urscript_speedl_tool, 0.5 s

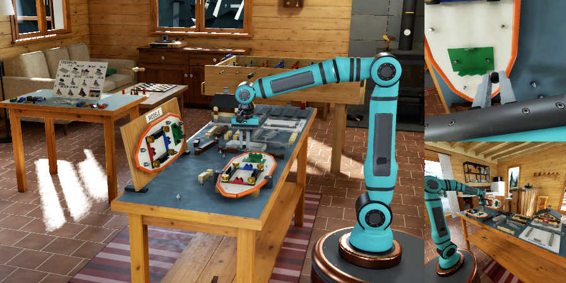R 137 638 2104, -1 100 1, -99 -1 11, 15. Base. Camera 735, 0 28 96, 100 0 0

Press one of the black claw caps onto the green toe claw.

speedl(in_tool([0.013, -0.008, 0.015, 0.01, 0.00, -0.01]), a=5)
rq_move(255)
set_base([0.000, 0.000, 0.000])
